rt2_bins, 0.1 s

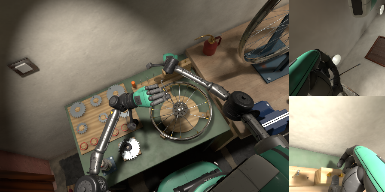R 702 -116 142, 1 1 -100, 91 -41 1, 10, tips 18 29 107, 17 66 108, 6 44 74, -9 40 66, -21 39 59. L 419 -1 465, -11 -99 -6, 47 0 -88, 0, tips 18 -39 106, 19 -52 108, 7 -44 65, -10 -42 58, -22 -41 52. Base. Camera 141 136 1181, 40 -6 -91, -40 -91 -11

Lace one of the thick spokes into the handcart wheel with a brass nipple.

0 128 127 128 127 129 127 227 128 128 128 128 128 128 128 128 128 128 128 128 128 128 128 128 128 128 128 128 128 255 128 128 128 128 128 128 128 128 128 128 128 128 128 128 128 128 128 128
